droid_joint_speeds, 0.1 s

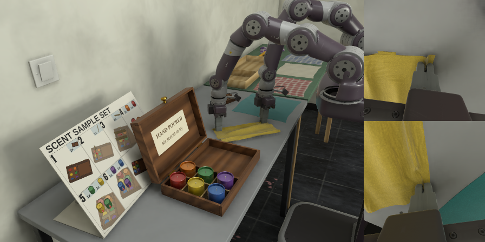R joints -35 45 21 100 2 13 -14, 364 27 13, 0 1 -100, 73 -68 -1, 2. L joints -1 63 0 89 0 27 38, 516 185 13, 1 0 -100, 61 -79 1, 2. Torso joints 726. Base. Camera -5 1253 650, 50 -74 -45, -85 -53 -6

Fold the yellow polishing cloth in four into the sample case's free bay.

[0.00, 0.00, 0.00, 0.00, 0.00, 0.00, 0.00, 0.98, 0.00, 0.00, 0.00, 0.00, 0.00, 0.00, 0.00, 0.98, 0.000, 0.000, 0.000, 0.00]
